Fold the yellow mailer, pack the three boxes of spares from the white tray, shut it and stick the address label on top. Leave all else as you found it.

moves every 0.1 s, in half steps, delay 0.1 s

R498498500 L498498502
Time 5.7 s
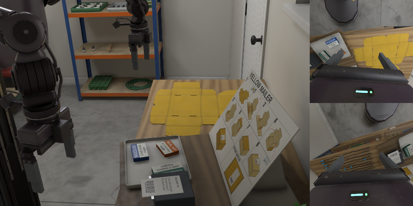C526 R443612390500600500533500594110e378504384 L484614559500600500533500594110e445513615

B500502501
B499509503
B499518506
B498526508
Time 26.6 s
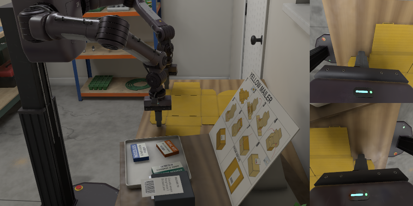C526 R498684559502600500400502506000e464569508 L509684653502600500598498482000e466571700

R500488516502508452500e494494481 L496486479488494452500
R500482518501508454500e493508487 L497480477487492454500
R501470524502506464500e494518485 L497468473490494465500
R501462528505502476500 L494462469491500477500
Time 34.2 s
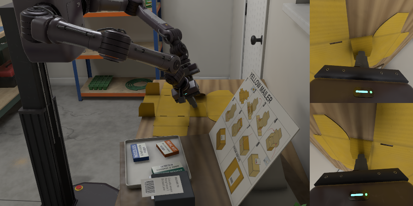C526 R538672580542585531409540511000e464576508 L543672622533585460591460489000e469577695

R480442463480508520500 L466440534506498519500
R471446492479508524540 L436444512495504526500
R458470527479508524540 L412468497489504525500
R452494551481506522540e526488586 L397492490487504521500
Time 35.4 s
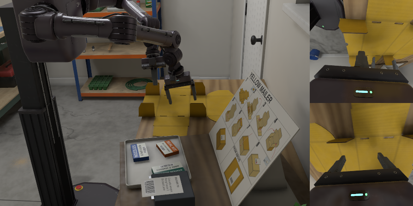C526 R525672587519598504402518512100e470573531 L493663617502586449599491488000e453575710

R496520502 L425528435495500511500
R498504498 L438534426495500509500
L453544418
L473546420
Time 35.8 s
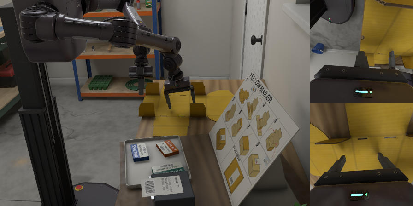C526 R525678588518598503402517512100e470577534 L475671601493583445599500488000e461583702

L484538436500500500500
L489528454
L494514479
L497502496
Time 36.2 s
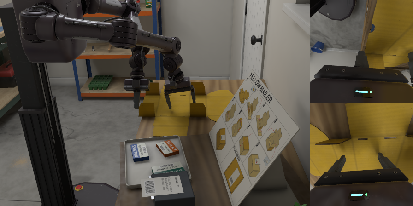C526 R525678588518598503402517512100e470577534 L472679588493583445599500488000e466590694

L498498500
hold
hold
hold
hold
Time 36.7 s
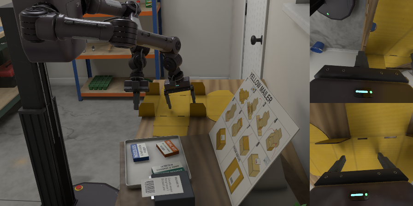C526 R525678588518598503402517512100e470577534 L472679588493583445599500488000e466590694

R498498496
hold
hold
R490518499 L500522500500502500500
R486534498500502500500 L502542500e506514487
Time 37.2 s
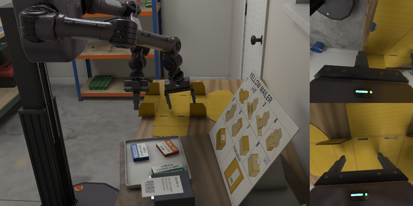C526 R525678588518598503402517512100e469577534 L472679588493583445599500488000e466590694

R488526499 L506532499e508508485
L512508497
L510488497
L512474497
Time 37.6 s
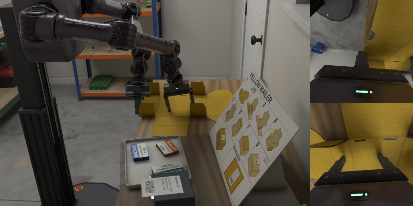C526 R524681588517598503402517513099e469579535 L473685588492583445599501486000e467591692

L519460496499500490500
L525454497498500482500
L531452496497498473500
L537452494496498467500
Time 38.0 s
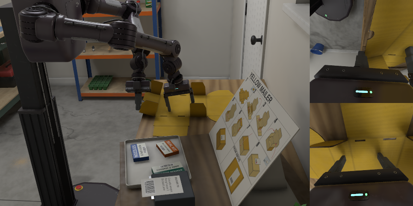C526 R524681588517598503402517513099e469579535 L475677588498583444599493486000e466588695

L545456493496498465500
L549464494496498465500
L549474492496498469500
L543484493497498475500
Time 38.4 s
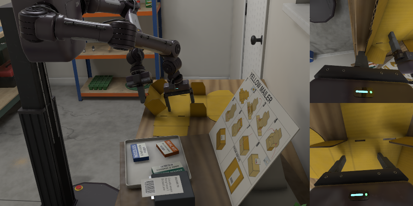C526 R524681588517598503402517513099e469579535 L483669587517579442594470487000e464586698

L527492495498500486500
L506498499498500496500
L480506502502498516500e509494495
R494508497 L453516504506498535500e516494486
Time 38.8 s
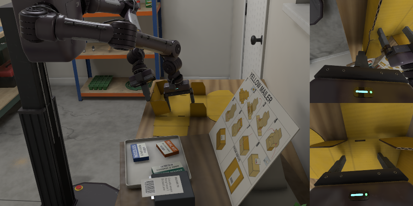C526 R524681588517599503402516513099e469579535 L486668587522577440592464487000e464586698

R500498498 L442528499507500545500e521502476
R509488495498500498497 L440534493504500547500
R525486489499500494500 L456522481504500533500
R542488485499500490492 L473510471502500516500
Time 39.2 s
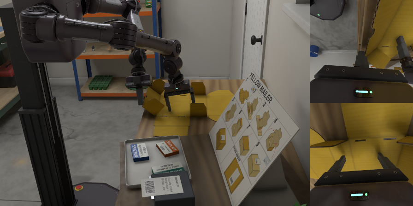C526 R526680587517598503402517513100e469578535 L475674586497583444599495487000e468588693

R549492482499500490500 L486502478501500506500
R549494482499500490496
R549494482499500490500 L498498500
R544494483499500490500
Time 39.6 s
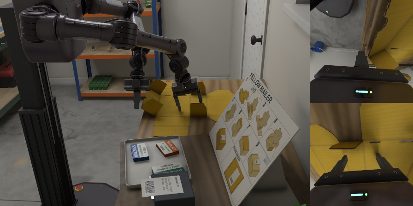C526 R537679583524597502404524513088e469579538 L473675583493583445599500487000e469589690

R525496489
hold
R496498498
hold
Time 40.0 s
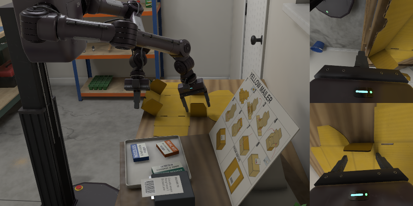C526 R542678582528596501405527512088e469579539 L473675583493583445599500487000e469589690

hold
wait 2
L498502500
hold
hold
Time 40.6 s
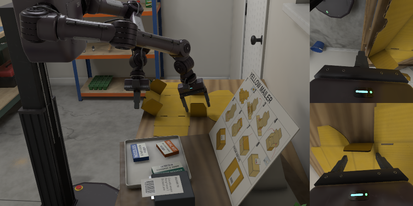C526 R542678582528596501405527513088e469579539 L473675583493583445599500487000e469589690

L498498498
hold
R494498479e501494490 L500498496
R493498443e501484456 L507496495
R490496436e499490443 L509496493
R482498464e498498466 L509498493
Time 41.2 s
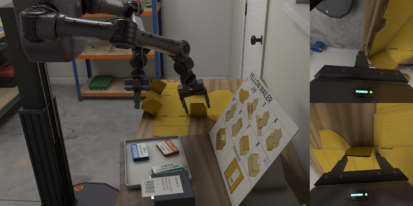C526 R541678574528596501405527513088e469576530 L474675583493583445599500487000e470589689

R485498492 L517488496
R490498503 L532468498
L547460496500500500500
R492500501500500500500 L557466493
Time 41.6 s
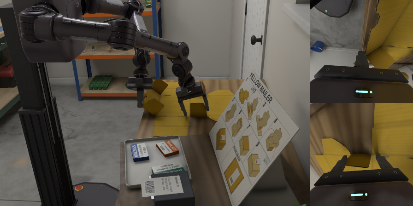C526 R539678572528596501405528513089e469576528 L479670582492583445599500487000e471586688

R490498501 L559476491
R484492500502500504500 L558486491e519486476
R476484501501500508500 L545496493499500490500
R468476502501500512500 L525502495497500475500
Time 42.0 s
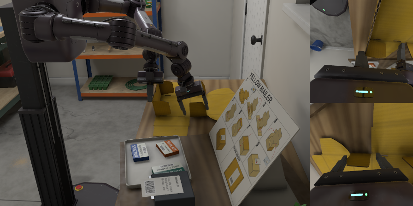C526 R538676572527596502405527513089e469574527 L491666580493583445599500486000e474583686

R463470506502498516500 L510502499496498465500
R457468505502498518500 L508502501495498459500
R451470506503500523500 L506502499495498457500
R449474506503500529500 L506504499495498459500
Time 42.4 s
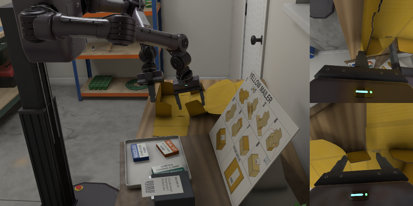C526 R532669573518598503402517513090e469570525 L492666580512580442596475486000e470585690

R447480506504498533500 L506504501496498463500
R445484505504498533500 L506502501498498469500
R443490505502500531500 L504502500498498480500e495504505
R443498505503500529500e503500523 L502500500
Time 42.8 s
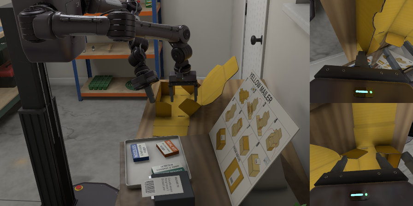C526 R523663575498600506401498513089e470568527 L492667580531573440587453488000e467588693

R447506504503500525500e502496518 L500500498498500496500
R451512502502498518500e503500510 L498500498
R460518501e500506502
R470520500500500502500
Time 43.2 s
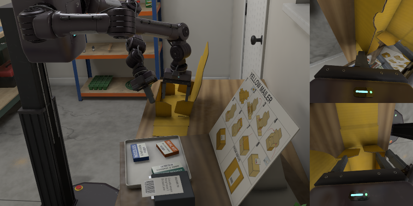C526 R514662576486599507402486513088e470566527 L492667580533572439586450488000e467588694

R480522498499500490500 L500500498
R490526497496500479500 L498500500
R494524497496500479500
R494518497499500492500
